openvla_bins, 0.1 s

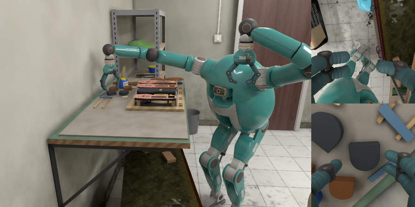R -285 -106 1552, 1 94 33, -81 20 -55, 65, tips 0 -42 145, 12 40 147, -12 41 147. L 374 -86 1057, 1 94 33, -98 -6 20, 35, tips 0 27 130, 12 -26 131, -12 -26 131. Base. Camera 466, -1 -95 -33

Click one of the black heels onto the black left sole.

128 131 129 128 128 128 132 128 128 128 128 128 128 128 128 128 128 128 128 128 128 128 71 128 128 128 128 128 128 128 128 128 128 128 128
